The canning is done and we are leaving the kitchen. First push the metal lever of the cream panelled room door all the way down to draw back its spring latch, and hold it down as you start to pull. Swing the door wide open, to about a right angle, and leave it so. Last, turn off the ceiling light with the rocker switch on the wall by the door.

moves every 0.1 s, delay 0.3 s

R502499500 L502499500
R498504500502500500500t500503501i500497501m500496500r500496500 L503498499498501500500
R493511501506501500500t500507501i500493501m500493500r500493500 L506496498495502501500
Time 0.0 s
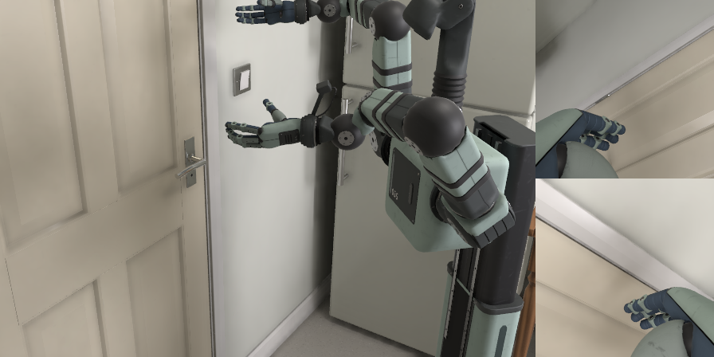C525 R489565647418483446444534576081t513490603i518589604m503590605r489590602e568564596 L491602545432483571572469562081t513510603i518411604m503411605r489410602e565581473

R486521501511501499500t500510501i500490501m500490500r500490500 L510493496490503502500
R480530501515502498500t500507502i500497501m500498500r500495500 L514491495486505502500
R477537500517501498500t500518501i500491501m500494500r500496500 L516489493483506503500
R476540499519501498500t500501500i500498500m500498500 L517488493482507503500
R477543498520500499500t500505500i500498500m500497500e468510502 L519488493482507503500
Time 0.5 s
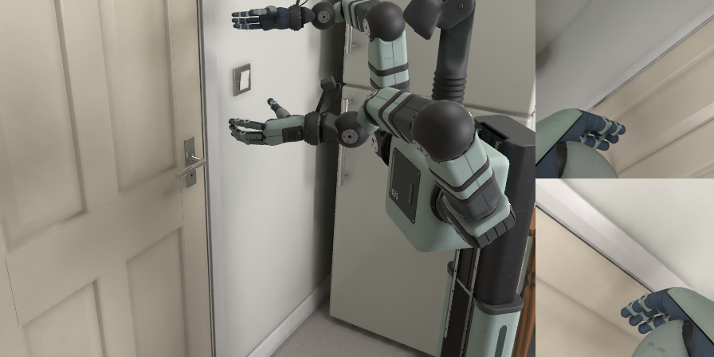C525 R483573647416492446445523581070t513498605i518581606m503581605r490581602e562565596 L495600544435492576575478562081t513510603i518411604m503411605r489410602e570581468

R478545498520500499500t501516499i500492500m500493500e467512504 L520487494482506503500
R480546497519499498500t500496499i500501499m500499500e476508510 L520488494481506504500
R481547495519497498500t500503500i500498500m500498500e481506515 L521488495481506504500
R484548492519496498500t500487499i500506499m500503500e480507519 L522488494482506504500
R486550490519495498500t500492499e482507525 L522488494482506505500
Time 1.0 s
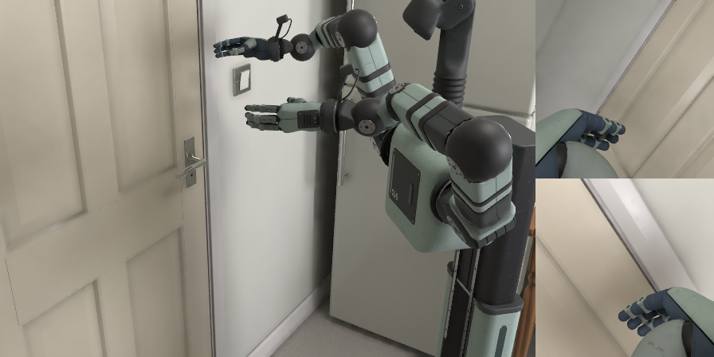C525 R470597646416514447446495584048t513513606i518573607m503575605r490579602e548570598 L504594540444515582583502556081t513510603i518411604m503411605r489410602e581585457

R488550488519494497500e482508528 L522489494482506505500
R489549487518493497500m500501500e484509529 L523489494482506505500e510509489
R490546487518494496500e481513521 L524489494482506506500e508510490
R489544488519495496500e479516511 L525490493482506507500e509509491
R489541488520496495500e482514506 L526490493483506507500e509508492
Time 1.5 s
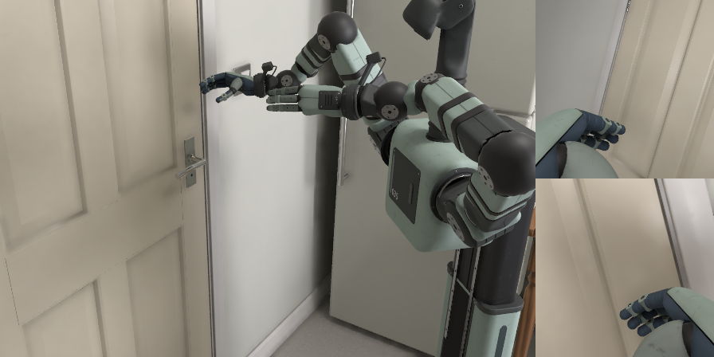C525 R462624640422535447438470572065t513501605i518578606m503578605r490579602e538573611 L516589537451538578587526542081t513510603i518411604m503411605r489410602e590588451

R490538489519497495500e483514499 L527490493483505507500e509507493
R490536490519498495500 L528491493483505508500e509507494
R489534491519499495500 L529491494483506509500e508507494
R489531491518500496500 L527493494484505508500e506507494
R490529492517501496500 L526494494485505508500e504505496
